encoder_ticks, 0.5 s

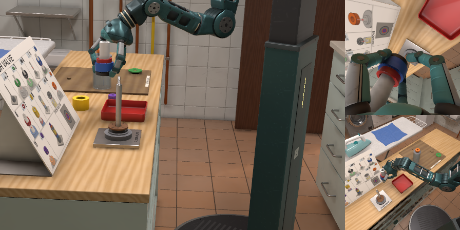R joints -58 6 107 -15 -60 -138, 325 390 175, 4 39 -92, -91 -37 -19, 43, tips 0 -35 152, 16 9 147, -31 18 152. Torso joints 786. Base. Camera -610 1795 618, 43 -84 -32, -88 -46 4
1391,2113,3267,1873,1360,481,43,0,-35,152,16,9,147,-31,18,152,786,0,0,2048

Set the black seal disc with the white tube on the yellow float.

1547,2110,3117,1837,1509,537,29,0,-25,149,18,10,148,-17,10,148,786,0,0,2048
